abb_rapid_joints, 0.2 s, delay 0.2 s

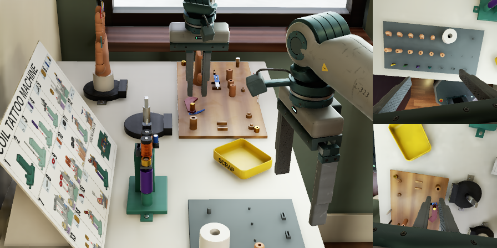R joints 66 51 -73 110 72 -99 -21, 551 -321 105, -2 -11 -99, 97 -23 0, 21. L joints 73 42 -73 118 81 -101 73, 528 195 178, 0 0 -100, 0 -100 0, 128. Torso joints 754. Base. Camera 914 925 767, -23 -83 -50, -97 25 1
T_ROB_R: MoveAbsJ [65.6,51.3,-73.3,110.4,72.3,-98.6,-20.6], vmax, fine, tool0;
T_ROB_R: g_MoveTo 21.2;
T_ROB_L: MoveAbsJ [72.9,42.1,-72.6,118.1,81.4,-100.9,73.3], vmax, fine, tool0;
T_ROB_L: g_MoveTo 128.0;
Set_torso [754.3];
Set_base [0.0,0.0,0.0];

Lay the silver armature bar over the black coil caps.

T_ROB_R: MoveAbsJ [59.4,63.7,-74.6,117.7,68.8,-94.0,-23.7], vmax, fine, tool0;
T_ROB_L: MoveAbsJ [73.0,42.0,-72.6,118.1,81.4,-101.0,73.3], vmax, fine, tool0;
